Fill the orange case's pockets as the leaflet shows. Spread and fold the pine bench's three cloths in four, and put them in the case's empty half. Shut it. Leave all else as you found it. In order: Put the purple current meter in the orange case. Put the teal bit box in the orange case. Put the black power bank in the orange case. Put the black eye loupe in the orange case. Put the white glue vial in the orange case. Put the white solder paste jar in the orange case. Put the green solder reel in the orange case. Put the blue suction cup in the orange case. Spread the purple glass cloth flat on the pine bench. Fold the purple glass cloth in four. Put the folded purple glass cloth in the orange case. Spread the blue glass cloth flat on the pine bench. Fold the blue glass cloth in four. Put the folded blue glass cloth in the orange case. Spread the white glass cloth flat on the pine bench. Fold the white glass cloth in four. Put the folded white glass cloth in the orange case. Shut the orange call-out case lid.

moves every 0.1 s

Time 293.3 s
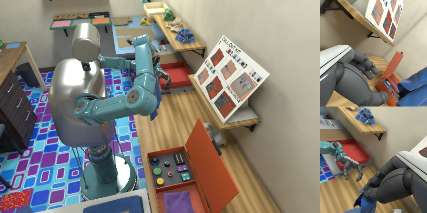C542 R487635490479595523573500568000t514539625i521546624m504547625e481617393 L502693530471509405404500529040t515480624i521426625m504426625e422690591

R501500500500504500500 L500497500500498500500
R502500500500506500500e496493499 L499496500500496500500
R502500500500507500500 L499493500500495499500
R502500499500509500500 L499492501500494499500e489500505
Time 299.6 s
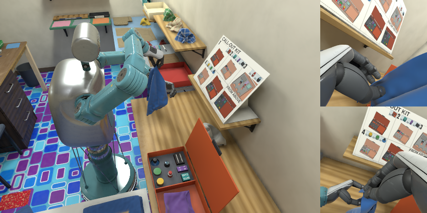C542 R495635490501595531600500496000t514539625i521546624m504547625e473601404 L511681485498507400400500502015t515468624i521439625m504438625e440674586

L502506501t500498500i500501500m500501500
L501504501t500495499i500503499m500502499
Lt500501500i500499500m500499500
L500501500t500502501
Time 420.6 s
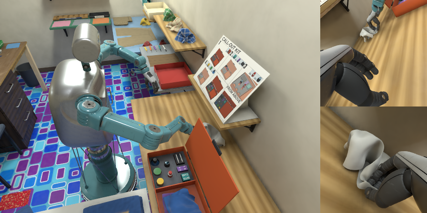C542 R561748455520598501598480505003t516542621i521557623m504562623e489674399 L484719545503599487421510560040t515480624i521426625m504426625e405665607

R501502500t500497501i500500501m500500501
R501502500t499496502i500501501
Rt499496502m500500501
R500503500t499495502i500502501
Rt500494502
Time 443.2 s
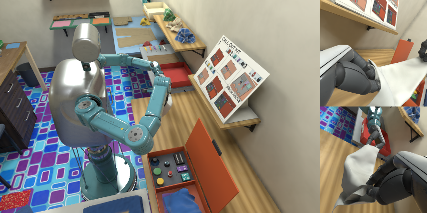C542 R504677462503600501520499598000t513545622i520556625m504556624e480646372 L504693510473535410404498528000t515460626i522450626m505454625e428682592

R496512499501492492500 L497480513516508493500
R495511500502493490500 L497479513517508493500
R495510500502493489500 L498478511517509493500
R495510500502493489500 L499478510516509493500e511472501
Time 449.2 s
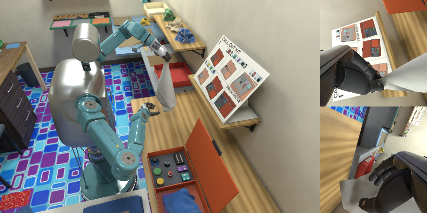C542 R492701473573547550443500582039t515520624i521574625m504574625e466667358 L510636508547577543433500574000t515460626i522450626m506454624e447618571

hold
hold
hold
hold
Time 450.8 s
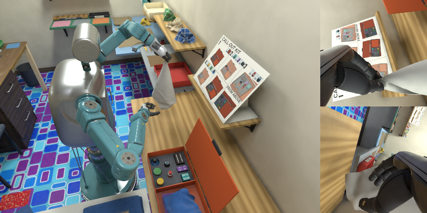C542 R492701473573547550443500582039t515520624i521574625m504574625e466667359 L510636508547577543433500574000t515460626i522450626m506454624e447618571

hold
hold
hold
hold
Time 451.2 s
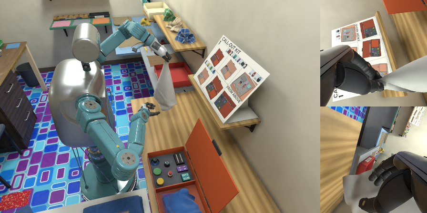C542 R492701473573547550443500582039t515520624i521574625m504574625e466667358 L510636508547577543433500574000t515460626i522450626m506454624e447618571

hold
hold
hold
hold
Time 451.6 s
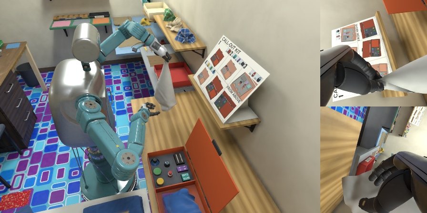C542 R492701473573547550443500582039t515520624i521574625m504574625e466667358 L510636508547577543433500574000t515460626i522450626m506454624e447618571

hold
hold
hold
hold
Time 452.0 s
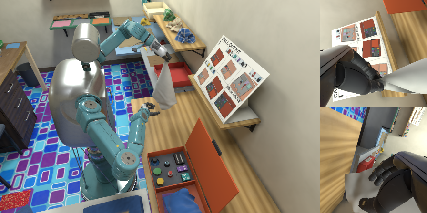C542 R492701473573547550443500582039t515520624i521574625m504574625e466667358 L510636508547577543433500574000t515460626i522450626m506454624e447618571

hold
hold
hold
hold
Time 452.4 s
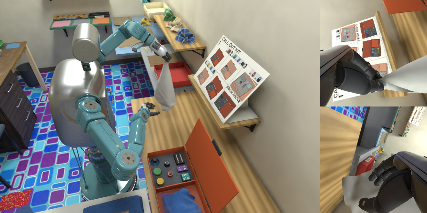C542 R492701473573547550443500582039t515520624i521574625m504574625e466667358 L510636508547577543433500574000t515460626i522450626m506454624e447618571

hold
hold
hold
hold
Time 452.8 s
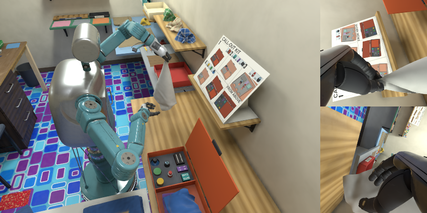C542 R492701473573547550443500582039t515520624i521574625m504574625e466667358 L510636508547577543433500574000t515460626i522450626m506454624e447618571

hold
hold
hold
hold
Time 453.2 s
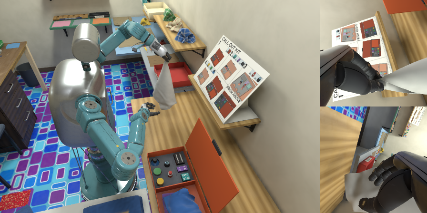C542 R492701473573547550443500582039t515520624i521574625m504574625e466667358 L510636508547577543433500574000t515460626i522450626m506454624e447618571

hold
hold
hold
hold
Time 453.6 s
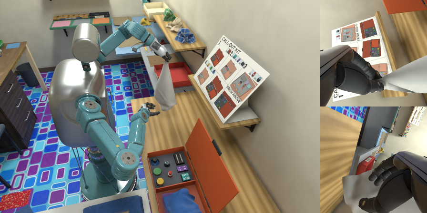C542 R492701473573547550443500582039t515520624i521574625m504574625e466667358 L510636508547577543433500574000t515460626i522450626m506454624e447618571

hold
hold
hold
hold
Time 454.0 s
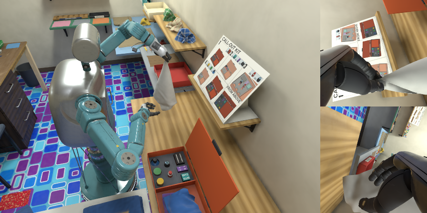C542 R492701473573547550443500582039t515520624i521574625m504574625e466667358 L510636508547577543433500574000t515460626i522450626m506454624e447618571

hold
hold
hold
hold
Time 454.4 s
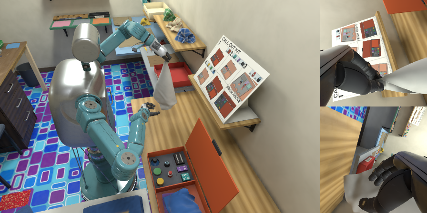C542 R492701473573547550443500582039t515520624i521574625m504574625e466667358 L510636508547577543433500574000t515460626i522450626m506454624e447618571

hold
hold
hold
hold
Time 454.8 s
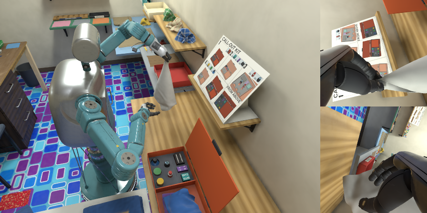C542 R492701473573547550443500582039t515520624i521574625m504574625e466667358 L510636508547577543433500574000t515460626i522450626m506454624e447618571

hold
hold
hold
hold
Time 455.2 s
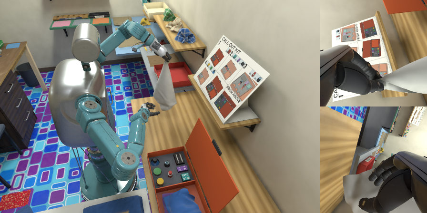C542 R492701473573547550443500582039t515520624i521574625m504574625e466667358 L510636508547577543433500574000t515460626i522450626m506454624e447618571

hold
hold
hold
hold
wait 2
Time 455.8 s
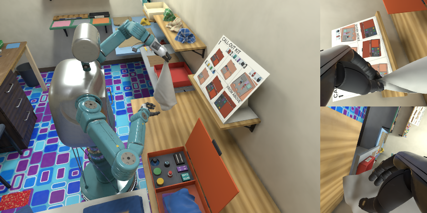C542 R492701473573547550443500582039t515520624i521574625m504574625e466667358 L510636508547577543433500574000t515460626i522450626m506454624e447618571

hold
hold
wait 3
L500500500500498500500
L500500500499495499500
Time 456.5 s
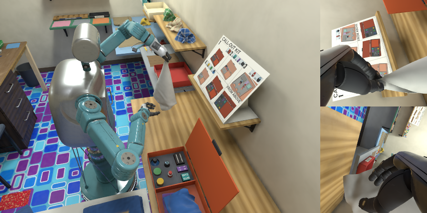C542 R492701473573547550443500582039t515520624i521574625m504574625e466667358 L510636508547577544432500573000t515460626i522450626m506454624e447617570

L500500500498491499500
L500500500497489499500
L500500500496487498500e500492492
L500500500496486498500
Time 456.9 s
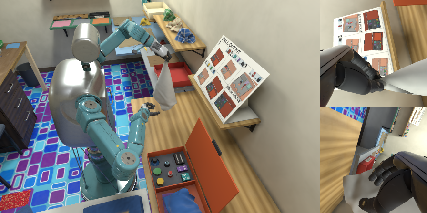C542 R492701473573547550443500582039t515520624i521574625m504574625e466667358 L509636509541578547422504562000t515460626i522450626m506454624e448615568

L499500500496485498500
L500501500496485499500
L500501500496486499500
L500500500496486498500
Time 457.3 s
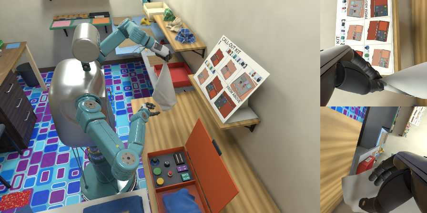C542 R492701473573547550443500582039t515520624i521574625m504574625e466667359 L509637509532580550411509544000t515460626i522450626m506454624e449613563

L500499500496486498500
L500500500496485498500
L500501500496485498500
L500501500496486498500e501494487
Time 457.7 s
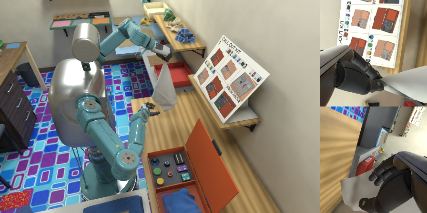C542 R492701473573547550443500582039t515520624i521574625m504574625e466667359 L509637509524582551404513523000t515460626i522450626m506454624e450612558

L500500500496486499500e498490487
L500500501496485499500e496487486
L500500500496485498500e494486486
L500500500496486498500e494487486
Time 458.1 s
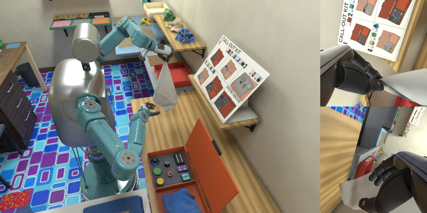C542 R492701473573547550443500582039t515520624i521574625m504574625e466667359 L508637509515585551401516502000t515460626i522450626m506454624e449607552

L500500501496486498500
L500500501496486498500e497492486
L500500501496486499500e495490485
L500499500496486499500e494489484
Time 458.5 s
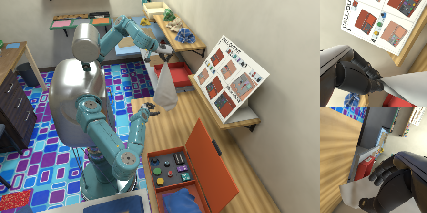C542 R492701473573547550443500582039t515520624i521574625m504574625e466667359 L508637509507588548403518481000t515460625i522450626m506454624e447603547

L500500501496485498500e495490484
L500500501496485498500
L500500501496486498500
L500500501496486498500e500499488
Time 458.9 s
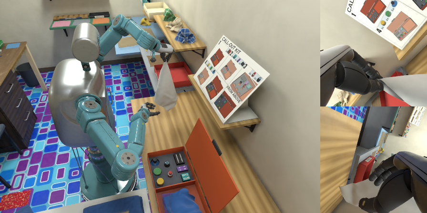C542 R492701473573547550443500582039t515520624i521574625m504574625e466667359 L508637509499590543410518460000t515460625i522450626m506454624e446601541

L500501501496487498500
L499500501497489499500
L499500500498492499500
L500500500499495499500
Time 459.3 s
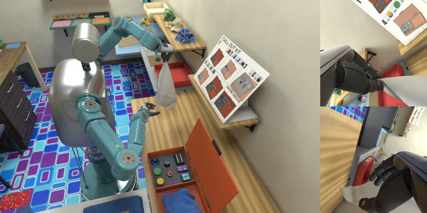C542 R492701473573547550443500582039t515520624i521574625m504574625e466667359 L507637509495592538418518446000t515460625i522450626m506454624e447601537

L500500500499498500500
hold
hold
hold
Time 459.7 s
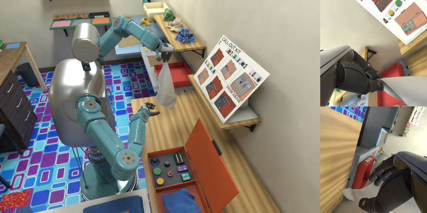C542 R492701473573547550443500582039t515520624i521574625m504574625e466667359 L507637509494593537419517444000t515460625i522450626m506454624e447601537

hold
hold
hold
hold
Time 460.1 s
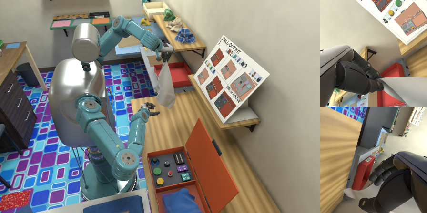C542 R492701473573547550443500582039t515520624i521574625m504574625e466667359 L507637509494593537419517444000t515460625i522450626m506454624e447601537

L500500500500499500500
hold
hold
hold
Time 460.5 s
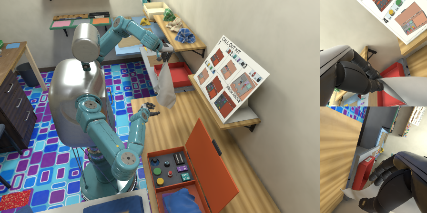C542 R492701473573547550443500582039t515520624i521574625m504574625e466667359 L507637509494593537419517443000t515460625i522450626m506454624e447601536

hold
hold
hold
hold
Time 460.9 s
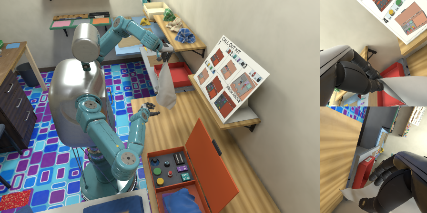C542 R492701473573547550443500582039t515520624i521574625m504574625e466667359 L507637509494593537419517443000t515460625i522450626m506454624e447601536

hold
hold
hold
hold
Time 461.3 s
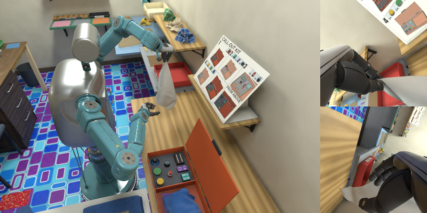C542 R492701473573547550443500582039t515520624i521574625m504574625e466667359 L507637509494593537419517443000t515460625i522450626m506454624e447601536

hold
hold
hold
hold
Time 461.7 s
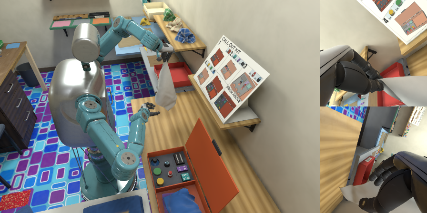C542 R492701473573547550443500582039t515520624i521574625m504574625e466667359 L507637509494593537419517443000t515460625i522450626m506454624e447601536

hold
hold
hold
hold
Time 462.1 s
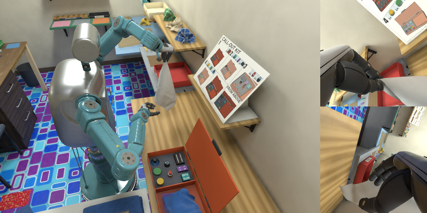C542 R492701473573547550443500582039t515520624i521574625m504574625e466667359 L507637509494593537419517443000t515460625i522450626m506454624e447601536

hold
hold
R499499503500499500500 L501500499
R498498507 L503500499
R496496514500498500500 L505500497
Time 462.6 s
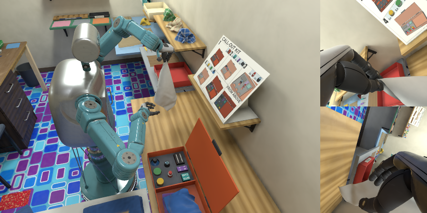C542 R492701474572547551442500582039t515520624i521574625m504574625e467668360 L508637509494593537419517443000t515460625i522450626m506454624e447601536

R494494519500498500500 L506500496500500499500
R493493522500498500500 L506500495e505506495
R493493523500497500500i500499500m500499500 L507500495501500499500e507508494
R495493524500497500500 L507501495
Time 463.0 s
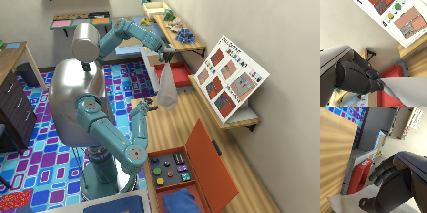C542 R489698483570547553440500580039t515520624i521574625m504574625e474670367 L510637507494592538420518444000t515460625i522450626m506454624e449604533

R497492524t500501500 L508500495
R498491524501501500500 L507500495
R500490524501504500500i500501500 L507500495500500499500
R502489524500506500500i500499500 L507500495
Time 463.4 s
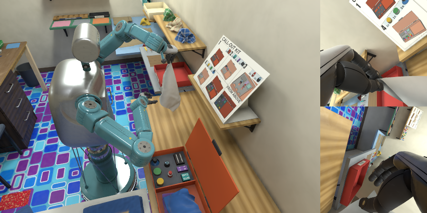C542 R489695493571547553441500580038t515521624i521573625m504573625e481673378 L513637505495592538420519444000t515460625i522450626m506454624e450605530

R504488524500508500500m500499500 L507500495501500499500
R506488524500509500500t500504500 L507500495
R506488523500509500500t500501500 L507500495
R506489520500508499500 L507500496500500499500
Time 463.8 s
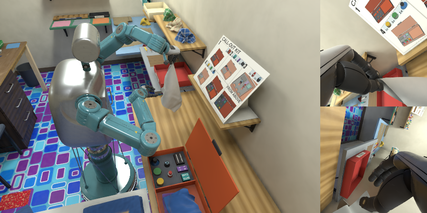C542 R491690502577547544451500587035t515523624i521572625m504573625e487676393 L516637503495592539420520444000t515460625i522450626m506454624e451607526

R505491517500507500500e508498527 L506500496
R504494512500505500500t500499500e506497519 L504500497
R503496508500503500500 L502500498
R502498504
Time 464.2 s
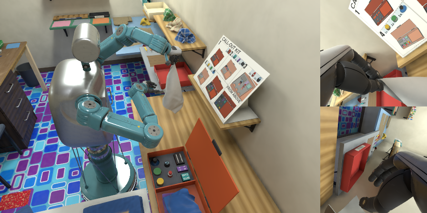C542 R493687507580547537457500590036t515521624i521572625m504572625e490675402 L518638502496592539420520444000t515460625i522450626m506454624e452608523

hold
hold
hold
hold
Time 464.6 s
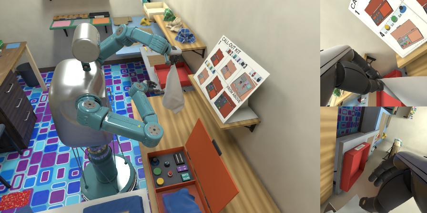C542 R493686508580547537458500591036t515521624i521572625m504572625e490675402 L518637502496592539420521444000t515460625i522450626m506454624e452608523

hold
hold
hold
hold
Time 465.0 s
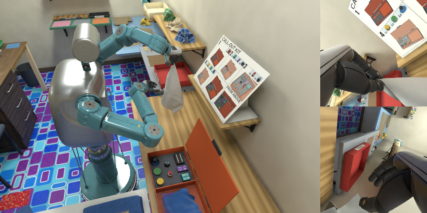C542 R493686508580547537458500591036t515521624i521572625m504572625e490675402 L518637502496592539420521444000t515460625i522450626m506454624e452608523

hold
hold
hold
hold
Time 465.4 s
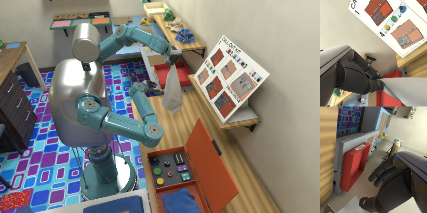C542 R493686508580547537458500591036t515521624i521572625m504572625e490675402 L518637502496592539420521444000t515460625i522450626m506454624e452608523

hold
hold
hold
hold
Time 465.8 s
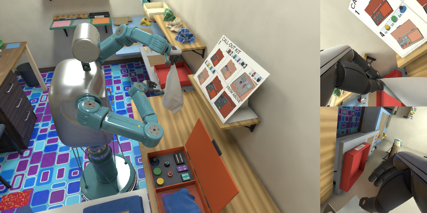C542 R493686508580547537458500591036t515521624i521572625m504572625e490675402 L518637502496592539420521444000t515460625i522450626m506454624e452608523

hold
hold
hold
hold
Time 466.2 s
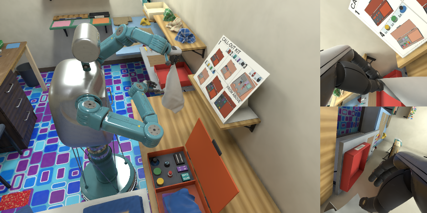C542 R493686508580547537458500591036t515521624i521572625m504572625e490675402 L518637502496592539420521444000t515460625i522450626m506454624e452608523

hold
hold
R500500501500502501500
R500501502499505502500
R501501505498509504500
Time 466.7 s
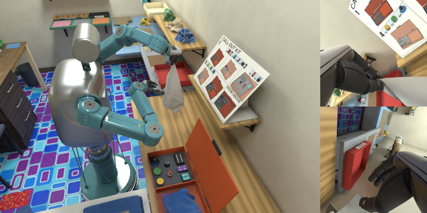C542 R493687508581549533462500592036t515521624i521572625m504572625e490676404 L518637502496592539420521444000t515460625i522450626m506454624e452608523

R502501508497513505500
R503501509497515506500
R503502509497516507500
R503502509496516507500
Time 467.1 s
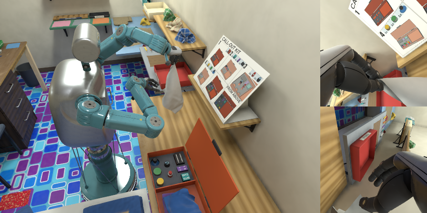C542 R495688511581558513483502598036t515521624i521572625m504572625e491676417 L518637502496592539420521444000t515460625i522450626m506454624e452608523

R503502509496516507500t500501500i500499500m500499500
R503501509496516506500t500504499
R503501508496516506500t500501500
R503502508496516507500
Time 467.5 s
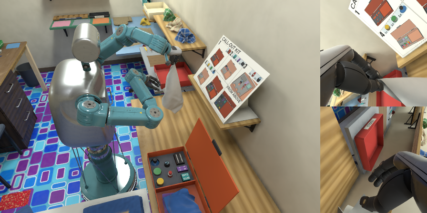C542 R496689514575565491505507600033t515523624i521571625m504572625e490675431 L518637502496592539420521444000t515460625i522450626m506454624e452608523

R504502509497516507500i500501500
R504502509497515507500i500500501
R504502507496515507500e495487523
R504502506496516507500i500499500e497480521
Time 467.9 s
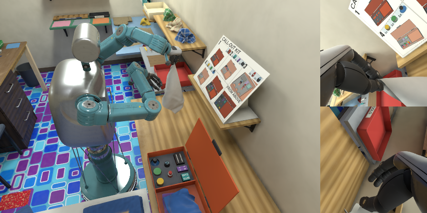C542 R497690516564572472526514595034t515522624i521572626m504571625e487672442 L518637502496592539420521444000t515460625i522450626m506454624e452608523

R505502506496516506500t500501500i500498500e497479520
R507504505497515506500i500499500m500499500e496482518
R509505504497515507500m500501500e496483514
R510505501497514506500m500499500e497483510
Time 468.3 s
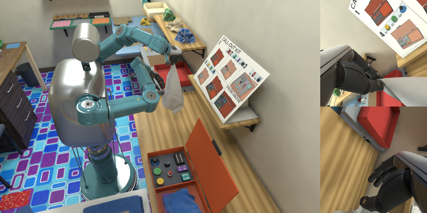C542 R500692517548575455545522586033t515523624i521571626m504572625e486664449 L518637502496592539420521444000t515460625i522450626m506454624e452608523

R511503497498512505500i500499500m500501500e499485507
R511499493499507503500m500498500e504484497
R511496491t500501500e507483490
R510495491t500504499i500497499m500499500e507485488
